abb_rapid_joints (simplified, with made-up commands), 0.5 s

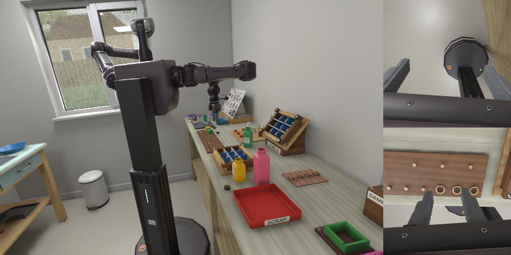R joints 87 71 -95 124 -84 -5 21, 362 -285 190, 0 0 -100, -85 -53 0, 41. L joints -27 139 40 110 -75 40 144, 437 252 410, 0 0 -100, 0 -100 0, 110. Torso joints 865. Base. Camera -905 -551 552, 90 32 -30, 30 -95 -10
T_ROB_R: MoveAbsJ [86.7,70.6,-95.3,123.6,-83.8,-5.3,20.7], v10, fine, tool0;
T_ROB_R: g_MoveTo 41.3;
T_ROB_L: MoveAbsJ [-27.0,138.6,40.4,110.1,-75.2,39.7,143.7], v10, fine, tool0;
T_ROB_L: g_MoveTo 110.0;
Set_torso [864.8];
Set_base [0.0,0.0,0.0];

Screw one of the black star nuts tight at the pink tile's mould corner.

T_ROB_R: MoveAbsJ [86.7,70.8,-95.2,124.2,-83.8,-5.4,21.0], v300, fine, tool0;
T_ROB_L: MoveAbsJ [-26.6,138.2,40.4,110.7,-75.4,39.7,144.0], v300, fine, tool0;
Set_base [92.6,42.8,2.4];
